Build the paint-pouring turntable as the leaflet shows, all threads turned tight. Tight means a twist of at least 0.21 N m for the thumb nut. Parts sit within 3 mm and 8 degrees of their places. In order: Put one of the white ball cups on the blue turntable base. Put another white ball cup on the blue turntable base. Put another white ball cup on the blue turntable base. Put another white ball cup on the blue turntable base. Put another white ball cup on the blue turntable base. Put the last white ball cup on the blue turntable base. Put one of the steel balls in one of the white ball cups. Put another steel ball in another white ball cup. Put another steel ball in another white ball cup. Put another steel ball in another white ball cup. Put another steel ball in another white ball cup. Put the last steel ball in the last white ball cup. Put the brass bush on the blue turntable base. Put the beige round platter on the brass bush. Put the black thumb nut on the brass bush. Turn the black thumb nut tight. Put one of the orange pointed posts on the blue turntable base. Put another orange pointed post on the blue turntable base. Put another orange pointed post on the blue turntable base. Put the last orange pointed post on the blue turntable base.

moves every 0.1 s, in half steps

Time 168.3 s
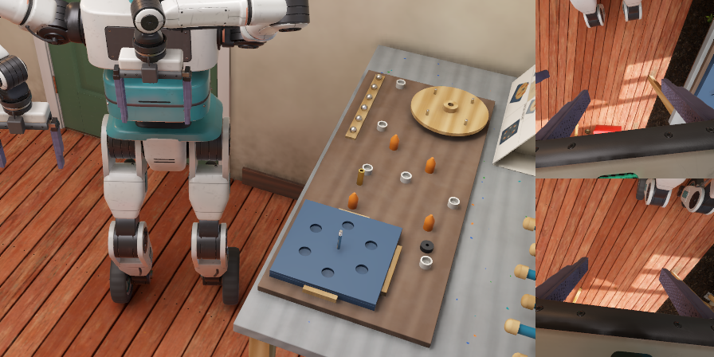C543 R371798570500600500600500502128e318701622 L450756565500600499600500502128e518696589

L502500501 B549504582
B548503581
B547503579
B546503575
B544503572
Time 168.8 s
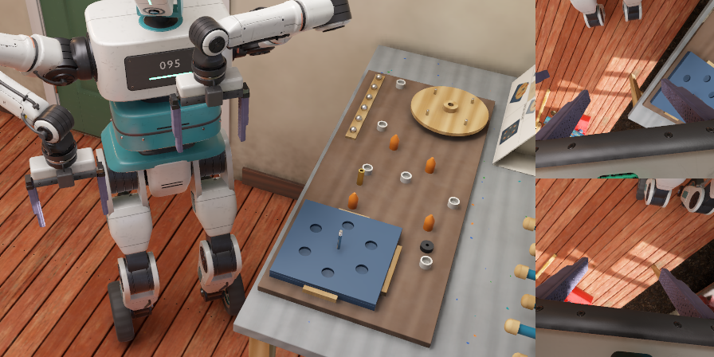C543 R401798532500600500596500529128e339701562 L478756549501600500596500529128e540696591

B541503568
B538502563
B534502557
B531502551
B527501545
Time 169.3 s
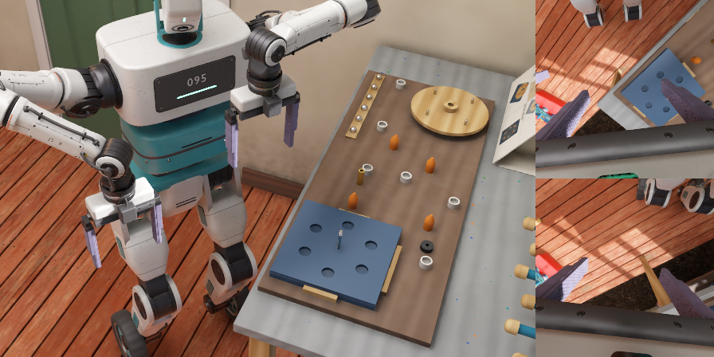C543 R437798506500600500585500552128e367701522 L507756540501600500586500552128e556696596

B523500539
L497500500 B519500531
B514501523
R499500502 B509501516
R496500502 B505500508
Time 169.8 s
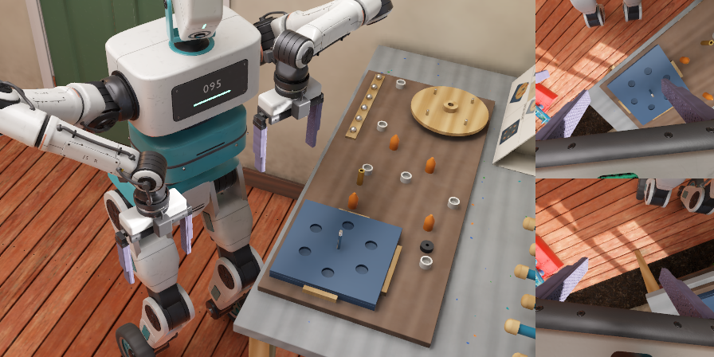C543 R452798498500600500580500560128e383701506 L519756540501600500580500560128e562696600

L497498500
hold
hold
hold
hold
hold
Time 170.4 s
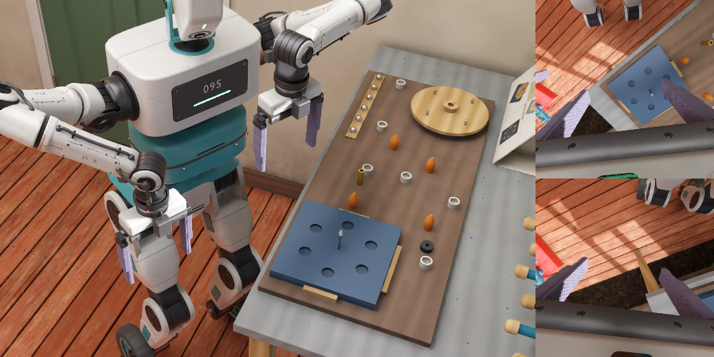C543 R451798498500600500580500560128e383701505 L518756539501600500580500560128e562696600

R501490498 L510502498500500500460
R500478497 L525506496502498501460
R500464494 L542518492502496501460
R501456493 L556534488500496500460
R501462493 L569548486500498500460
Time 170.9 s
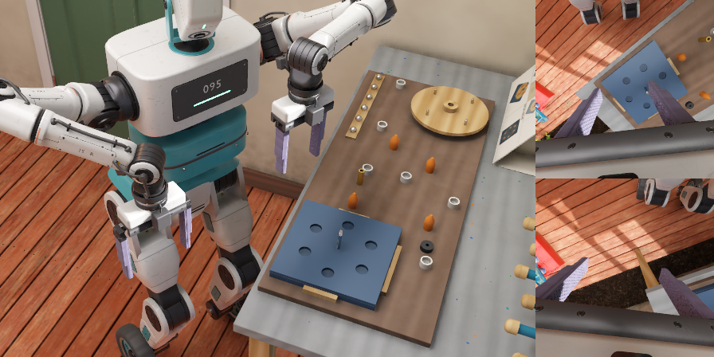C543 R451791497500600500580500560128e381700507 L527760537500600500579500561076e566700601

R502474494 L578558484500498500466
R501486498 L585560482498496499500e531534514
L585560482498496499500e528534514
R498500499 L584560483500496500500e525536508
L582560482500496500500
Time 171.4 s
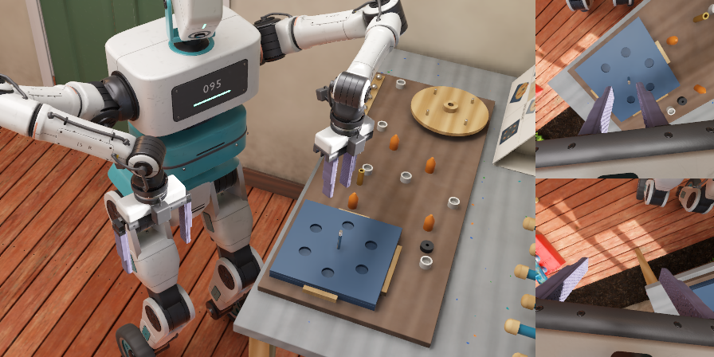C543 R452787496500600500580500560128e380699508 L549776533500600501577500563042e574710604

L585560482498496499500
L585560482
L584560483498496499500
L582560482
L582560482498496499500
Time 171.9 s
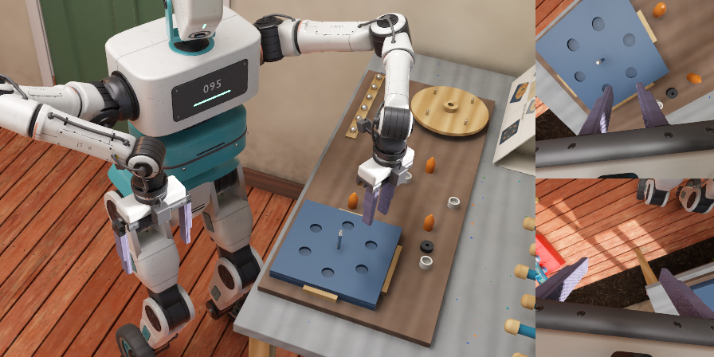C543 R452788496500600500580500560128e380699508 L570791529499600500575500566042e579721603

L585560482
L585560482500498497500
L582560482500496497500
L576554484
L567548484498496499500
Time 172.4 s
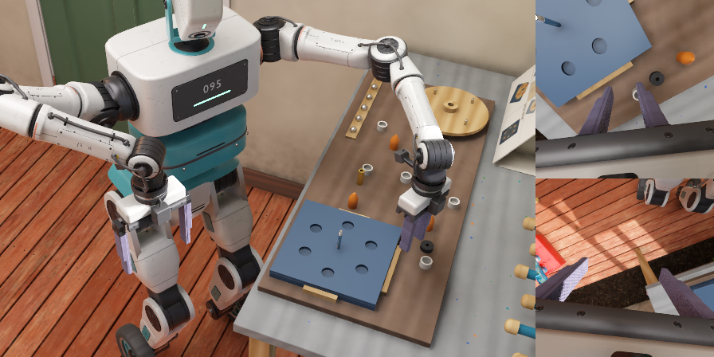C543 R452788496500600500580500560128e380699508 L595809524500600500573500568042e578733597

L554540487498496499500
L539534489
L522524493498498499500
L511516496
hold
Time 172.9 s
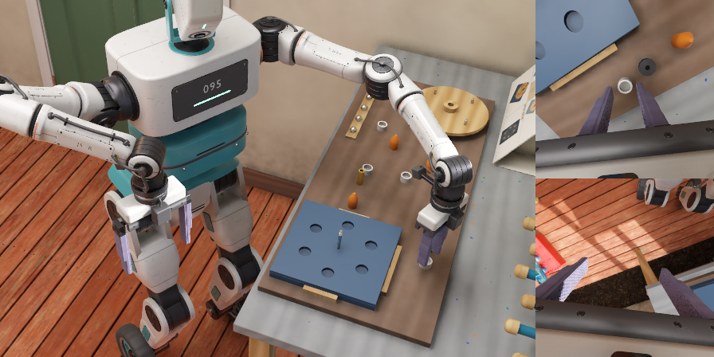C543 R452788496500600500580500560128e380699508 L604817522500600500572500570042e575740591

hold
hold
L500500500
L500502500
L499510502
L497520503
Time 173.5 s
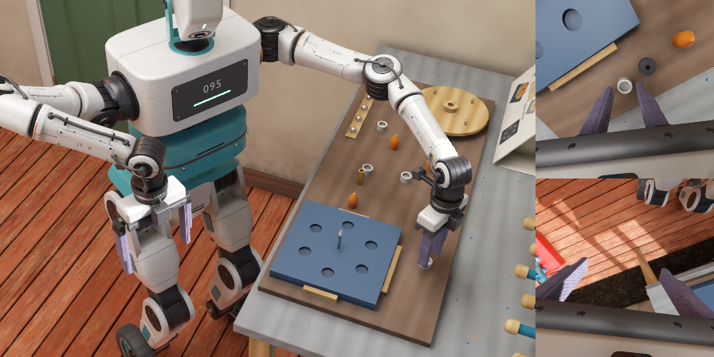C543 R451788496500600500580500560128e380699508 L604818522500600500572500570042e576740591

L497522503
L499518502500500500488
L500512500
L500508500
hold
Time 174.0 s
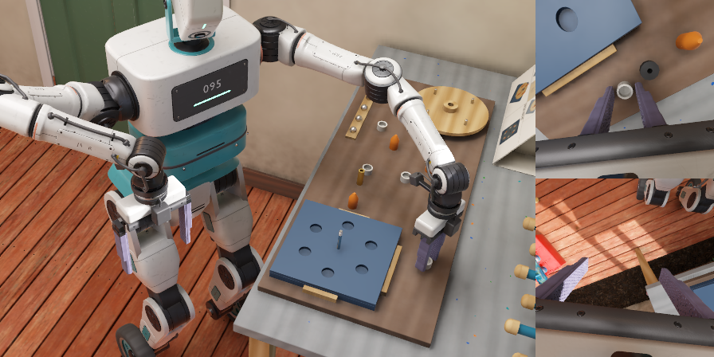C543 R452788496500600500580500560128e380699508 L604822522500600500572500570030e576742591

hold
L500500500500500500488
hold
L500498500
L500488500
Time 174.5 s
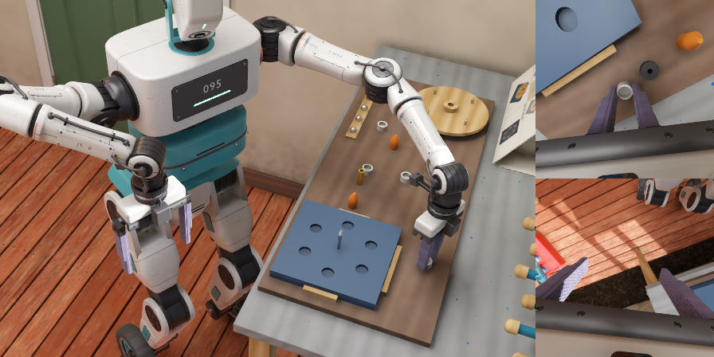C543 R452788496500600500580500560128e380699508 L604823522500600500572500570027e576742591

L496478499
L481464497
L464456492e502464507
L438456488
R500500500 L415466484
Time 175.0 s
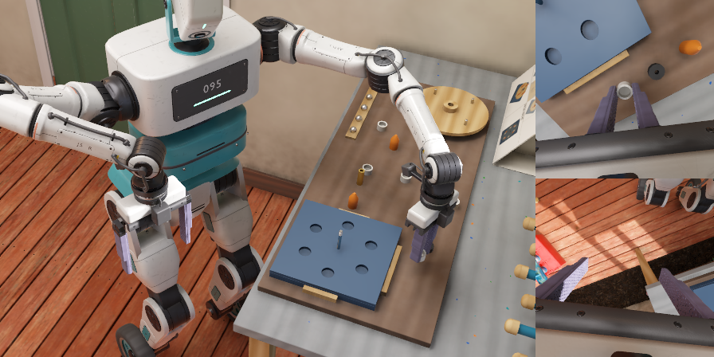C543 R452788496500600500580500560128e380699508 L598814521500600500571500570027e576735593

L404478482
L401486482
L401492482
L400496481
L400498481502500501500e475486470
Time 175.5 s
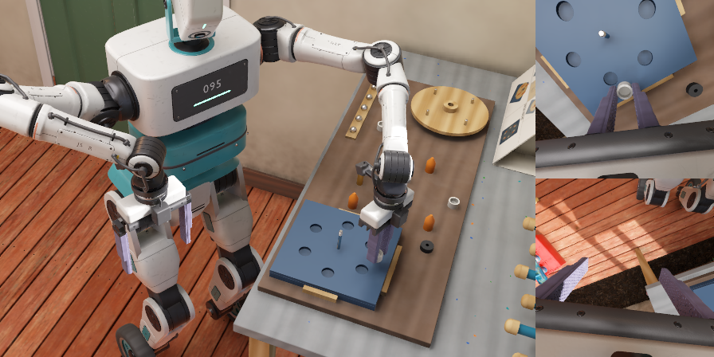C543 R452788496500600500580500560128e380699508 L572809516501600500571500570027e574730590

L402500481e471486466
L413504484
L424512486
L443520489
L461526493
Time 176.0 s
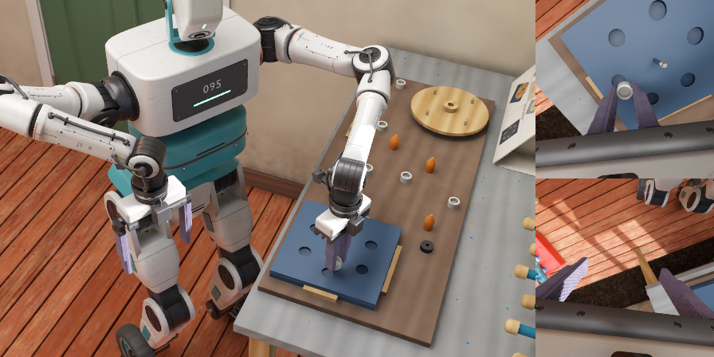C543 R452788496500600500580500560128e380699508 L548811512501600500571499570027e567729582

L481522497
L494514500
L500506500
hold
L500500500
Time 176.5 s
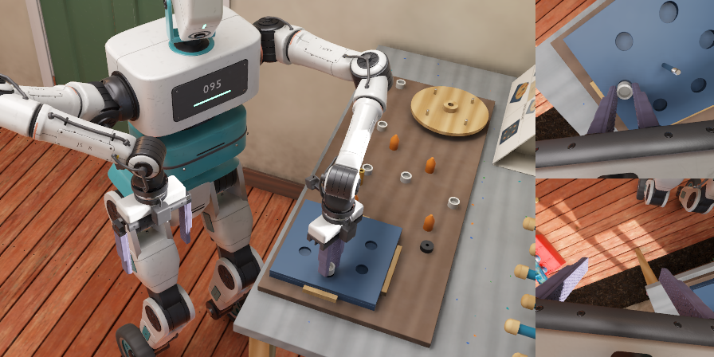C543 R452788496500600500580500560128e380699508 L545815511500600500571500570027e566731581

hold
hold
L502502501
L500506503
L500510503
L500510500
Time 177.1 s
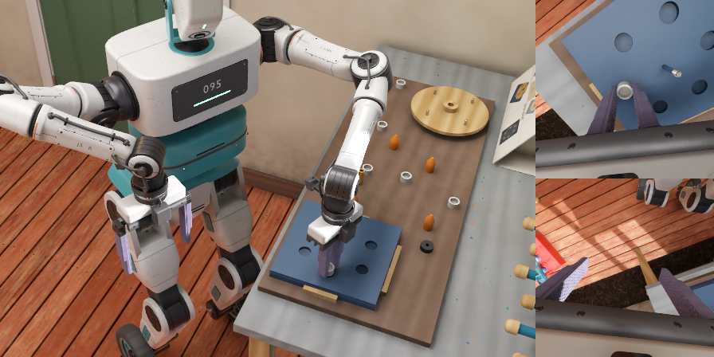C543 R452788496500600500580500560128e380699508 L545816511500600500572500570027e567731581

L500510500
L500510500
L500510500
L500506500
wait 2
L500500500500500500513
L500498500
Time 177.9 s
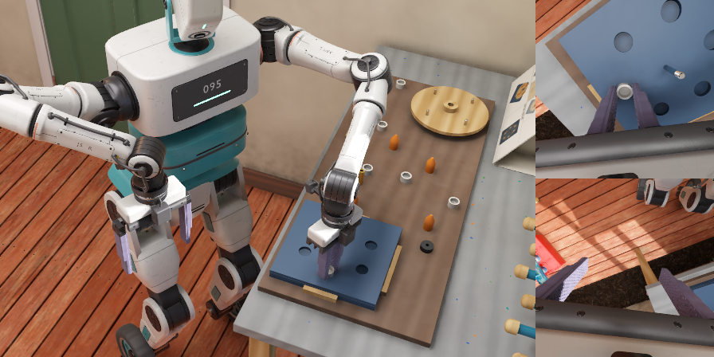C543 R452788496500600500580500560128e380699508 L545819511500600500572500570027e567732581

hold
hold
hold
hold
L500496500
L500490500
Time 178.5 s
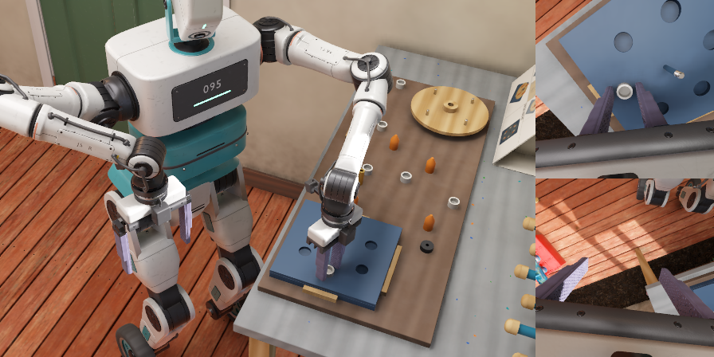C543 R452788496500600500580500560128e380699508 L545818511500600500572500570040e567732581

L500474500
L502456504
L507436514500502500500
L512424529500502500503
L519424551500502500500e527450554
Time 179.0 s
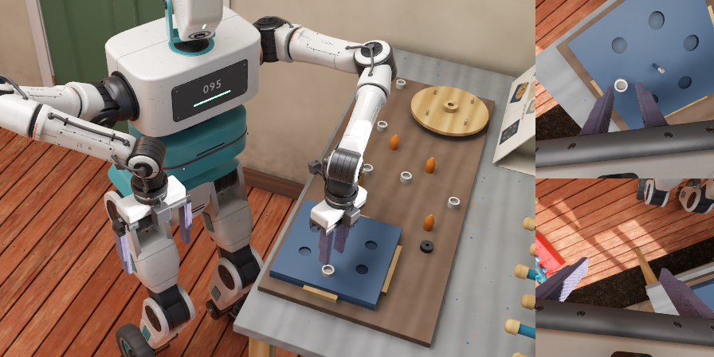C543 R452788496500600500580500560128e380699508 L546805515500600500572500569040e569725585

L527436572
L534456589502502501500
L537474597
L539486601502502501500
L538492602503504500500
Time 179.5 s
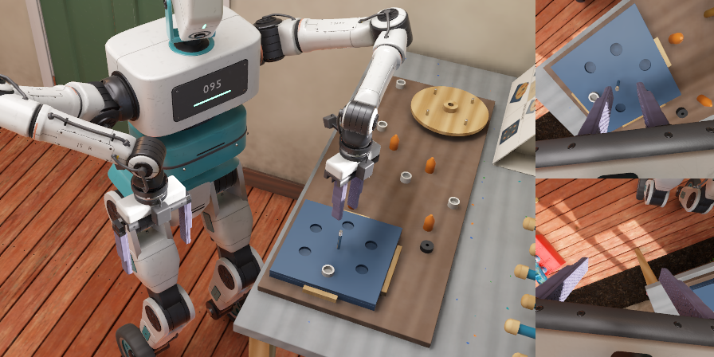C543 R452788496500600500580500560128e380699508 L555793538500600499573501568043e580718609

L539496604e528502602
L540498602503502500500e521504606
L540496602502502501500
L540496602502502501500
L540498602503502500500
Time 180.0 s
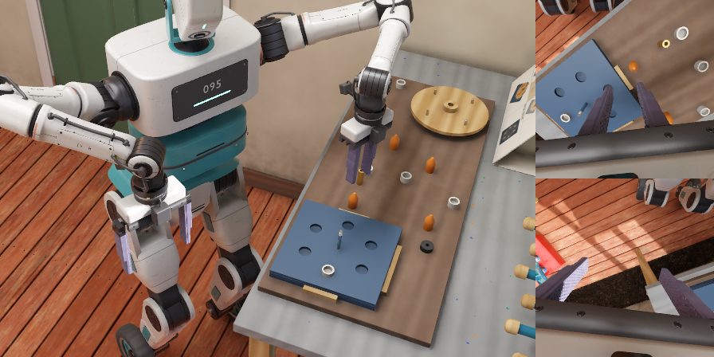C543 R452788496500600500580500560128e380699508 L564792563500600499575501566043e586722639

L538500602503502500500
L539508601503502500500
L539522598503502500500
L536542593503502500500
L531560580503502500500
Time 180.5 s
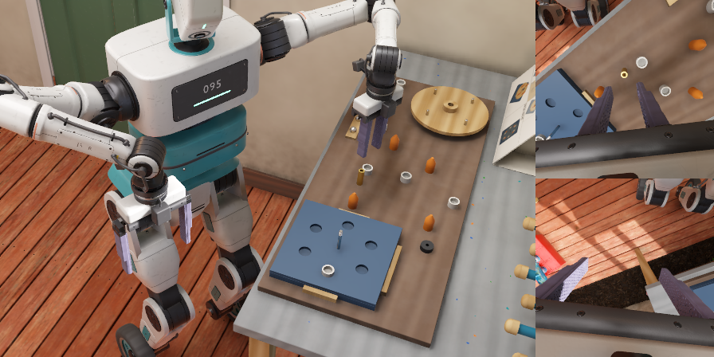C543 R452788496500600500580500560128e380699508 L575795590500600499576501565043e581736668

L524572558501502498500
L515576537501504498500
L508568521
L502554510
L502536504
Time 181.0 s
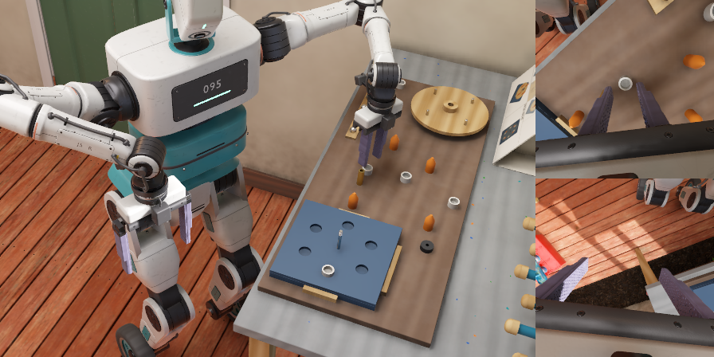C543 R452788496500600500580500560128e380699508 L579815602500600500578500563043e576744677

L502520501500502500500
L500508500
hold
hold
hold
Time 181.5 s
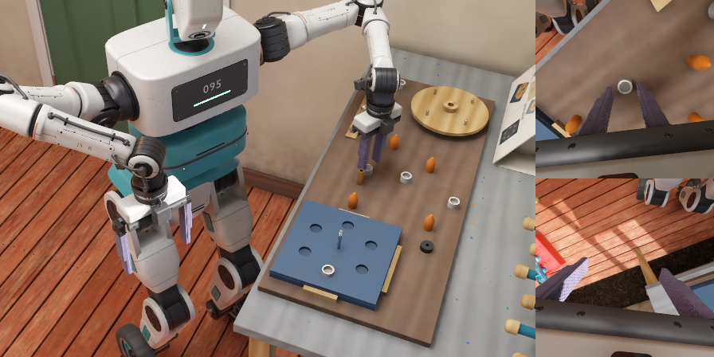C543 R452788496500600500580500560128e380699508 L579817602500600500578500562043e576744677

L499510502
L497520503
L497520503
L499516502500500500487
L500512500
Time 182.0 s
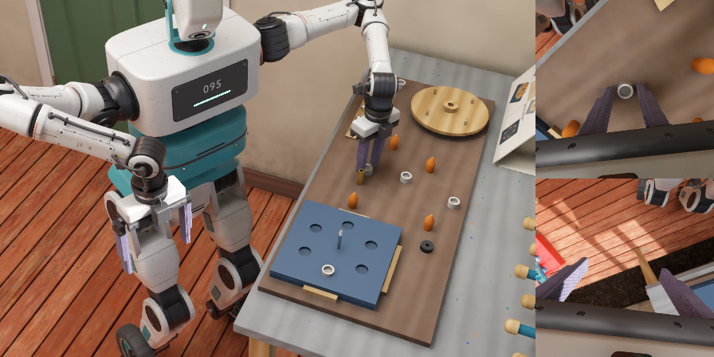C543 R452788496500600500580500560128e380699508 L579822603500600500578500562042e576745677

L501508498
L500504500
hold
hold
L500500500498500499488
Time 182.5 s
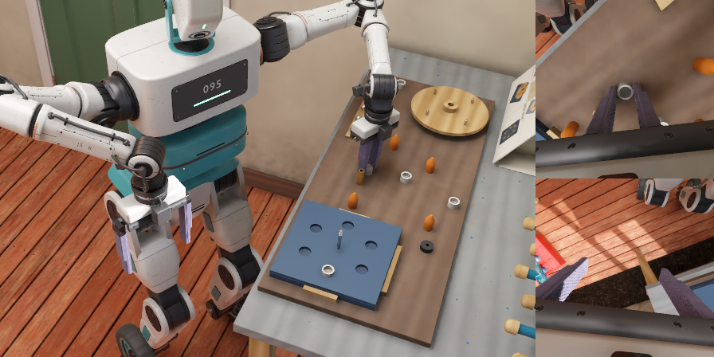C543 R452788496500600500580500560128e380699508 L579822603500600500578500562027e576745677

hold
L500498500
L501488498
L501476498
L500456497
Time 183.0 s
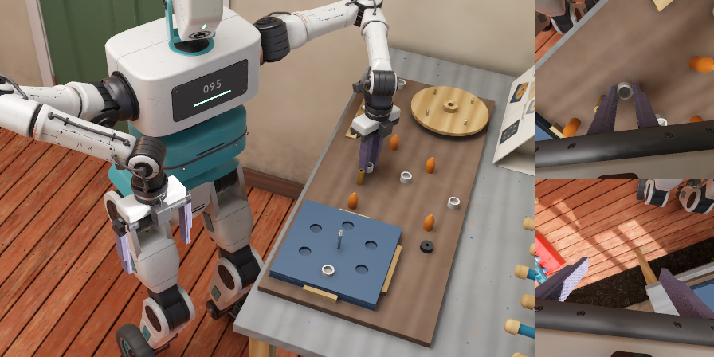C543 R452788496500600500580500560128e380699508 L579820603500600500578500562027e575745678

L498436490
L495420472
L493416451502500501500
L490430427e538444421
L484454409
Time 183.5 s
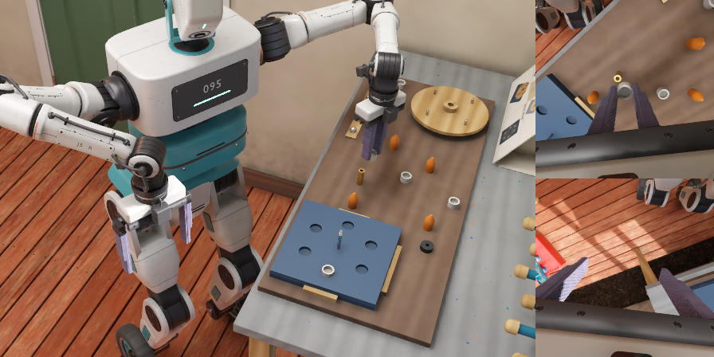C543 R452787496500600500580500560128e380699508 L577799590500600500578500562027e581737667

L484478398
L482500393
L482514393
L483522395e506476391
L483526395e499484392
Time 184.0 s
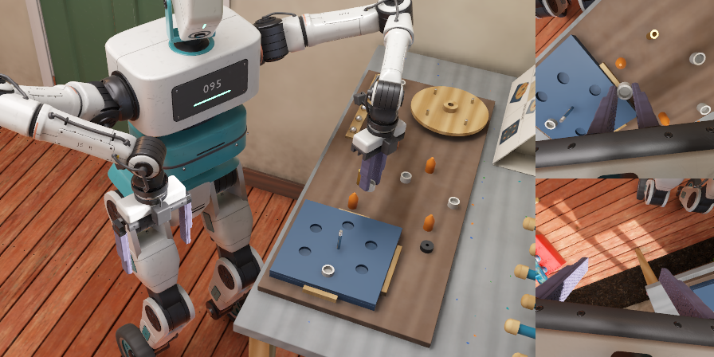C543 R452788496500600500580500560128e381699508 L572800561500600501578499562027e587726637

L485526393e493496396
L483528395e486502395
L483528395
L485528396
L486528397
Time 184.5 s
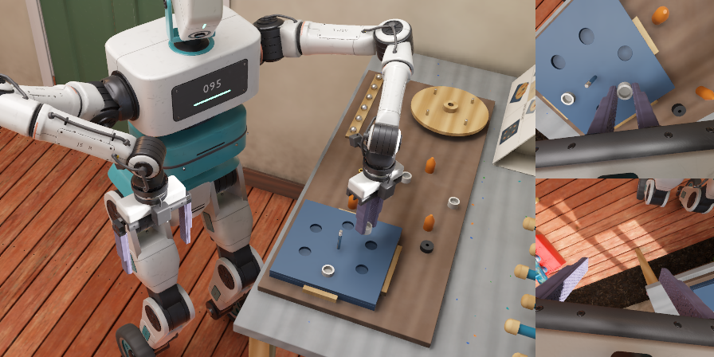C543 R452788496500600500580500560128e381699508 L567807532500600501578500562027e582726607

L488526404
L489524416
L493524435
L496524454
L500520476
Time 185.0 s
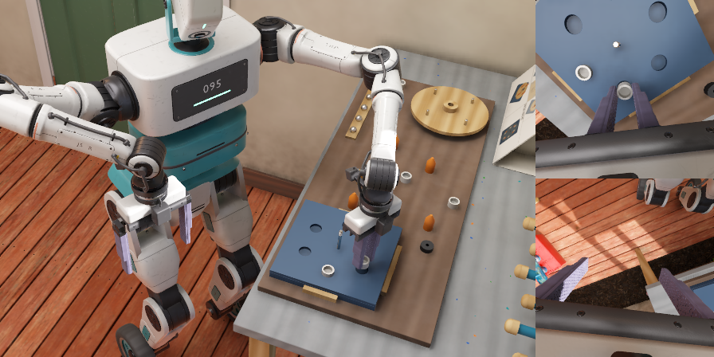C543 R452788496500600500580500560128e381699508 L564813515500600500578500562027e573732588

L502514491
L501508498
hold
hold
L502500501
hold
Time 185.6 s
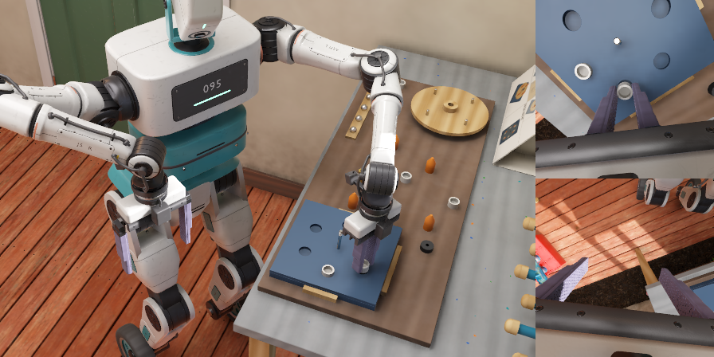C543 R452788496500600500580500560128e380699508 L564815514500600500578500562027e572734587

hold
L500500503
L502502504
hold
L499504502
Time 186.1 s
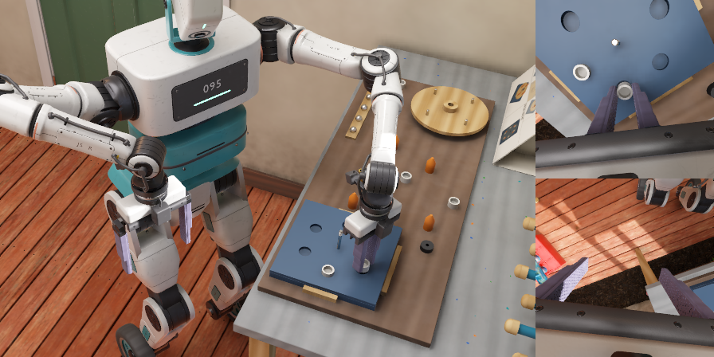C543 R452788496500600500580500560128e380699508 L565815514500600500578500562027e573734588

L499508502
L500512500
L500512500
L500512500
L500508500
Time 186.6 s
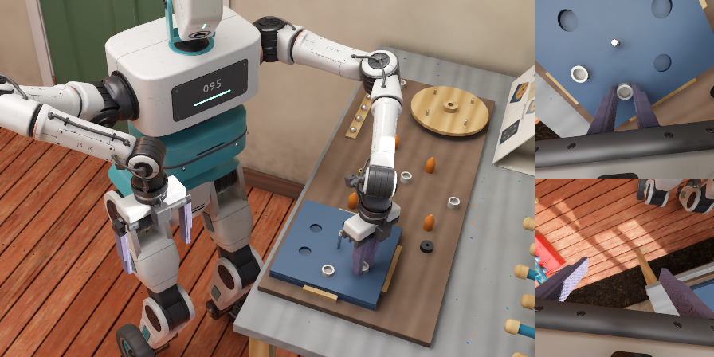C543 R452788496500600500580500560128e380699508 L565818514500600500578500562027e573735588

L500506500
hold
hold
L500502500500500500513
L500500500
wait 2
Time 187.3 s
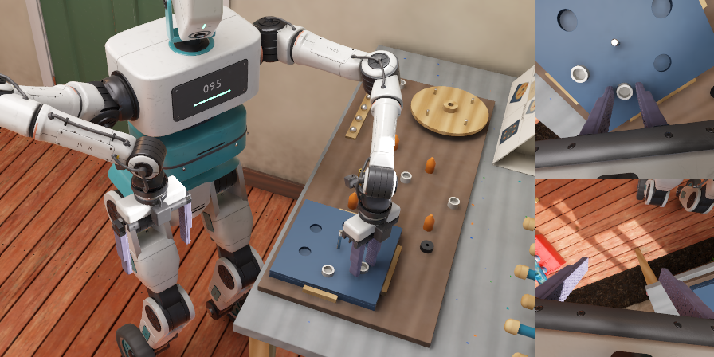C543 R452788496500600500580500560128e380699508 L565818514500600500578500562040e573735587

hold
L500498500
L500496500
L502490501
L505478504500496500500
L511464509500494500500
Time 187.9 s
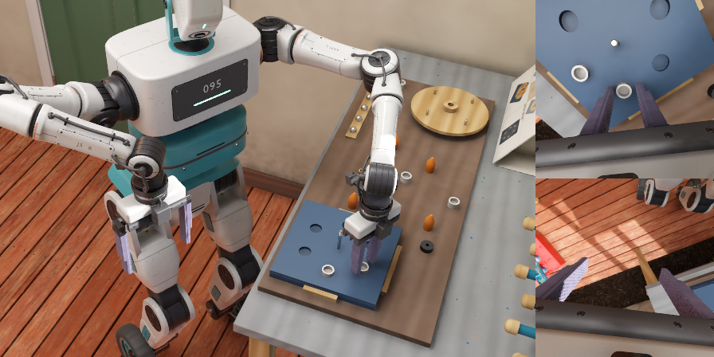C543 R452788496500600500580500560128e380699508 L565817514500600500578500562040e573734588

L530458524500494500500e515472529
L551460542500492500503e524472542
L565470557502490501500
L574482565502490501500
L578492566500492500500
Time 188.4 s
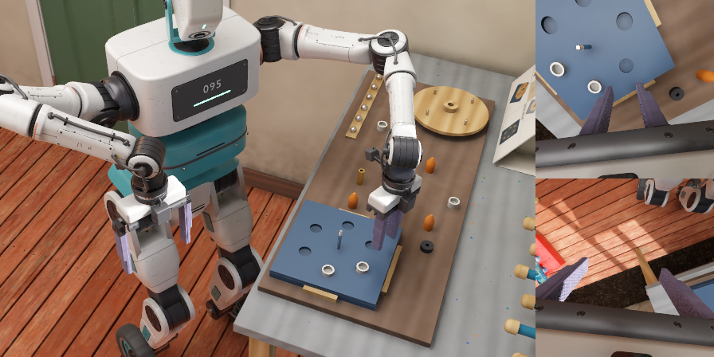C543 R452788496500600500580500560128e380699508 L579807527500600500572500569043e580729601

L578496566501492498500
L578498566501490498500
L578500566500490500500
L579502567500490500500e515500556
L578502566500490500500
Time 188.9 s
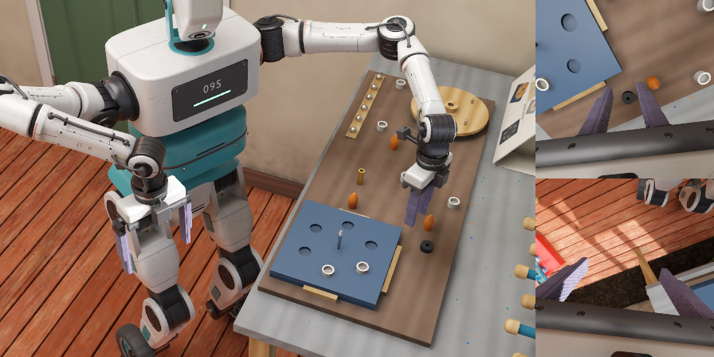C543 R452788496500600500580500560128e380699508 L600806545500600499566500575043e586729619

L578500566501492498500
L578502566503492500500
L578508566500490500500
L576514565500490500500
L569520558501490498500
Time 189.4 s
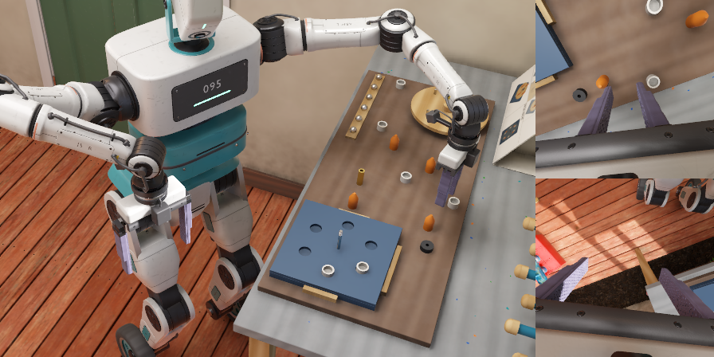C543 R452788496500600500580500560128e380699508 L621808563500600500559501581043e588733630

L558528549501492498500
L541534536501492498500
L526536522501490498500
L513528509
L505518504500496500500
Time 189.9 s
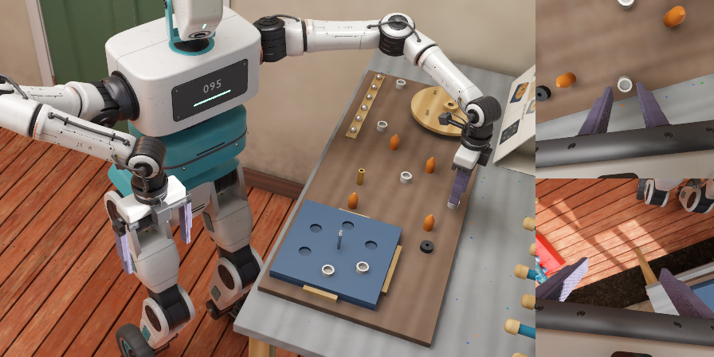C543 R452788496500600500580500560128e380699508 L631816572500600500553500585043e588737632

L500508500
hold
hold
hold
L499502502
L496504502
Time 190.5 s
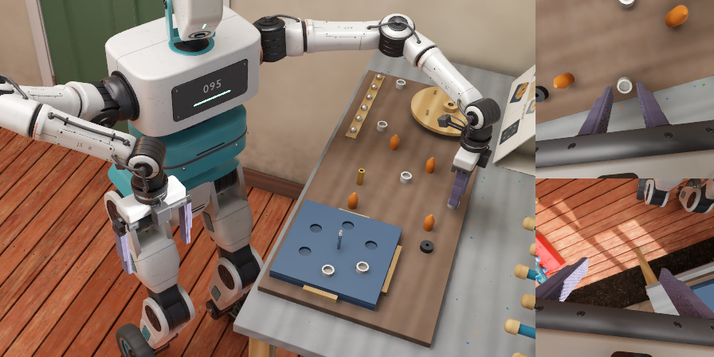C543 R452788496500600500580500560128e380699508 L631818572500600500552500585043e588737632

L496510502
L497516503e499496502
L499520502e498496499
L498516499498500499487e500504503
L500512500
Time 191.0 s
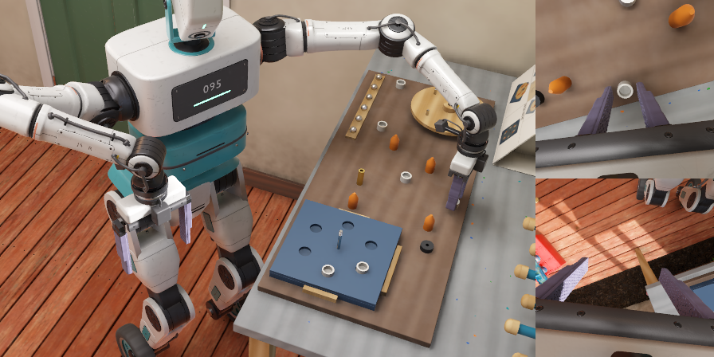C543 R452788496500600500580500560128e380699508 L631822572500600500552500585043e588738632

L500508500500500500500
hold
hold
L500500500500500500488
hold
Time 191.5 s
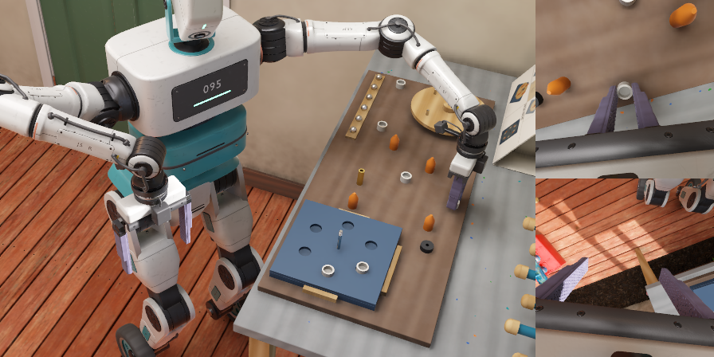C543 R452788496500600500580500560128e380699508 L631822572500600500552500585026e589738632

L500498500
L497490500
L493478499
L476468497
L454464494
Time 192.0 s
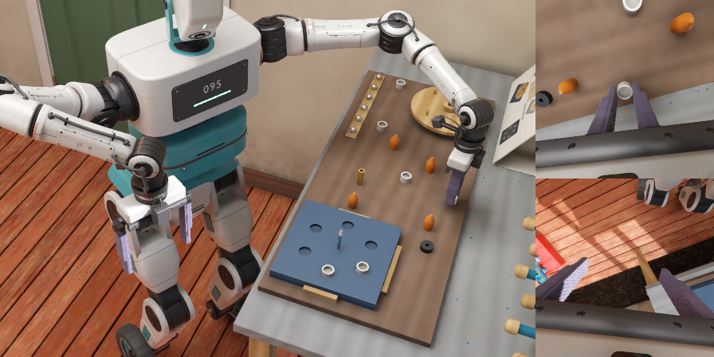C543 R452788496500600500580500560128e380699508 L627817572501600500552500585026e588736634

L427470489
L408478483
L400486481
L398490477
L399494472e499486486
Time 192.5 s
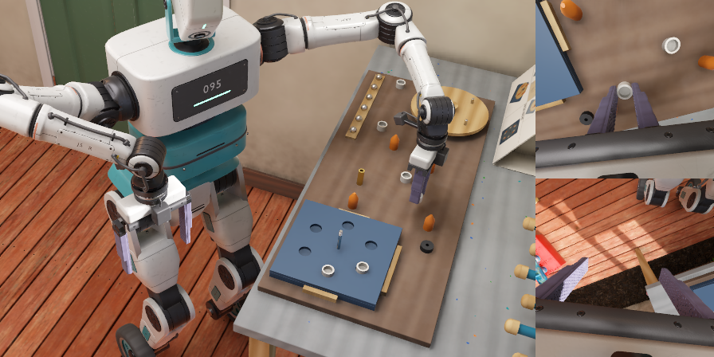C543 R452788496500600500580500560128e380699508 L602812566501600500552499585026e588733640

L400496468e499482477
L402496467
L404496464
L405494459
L405494456
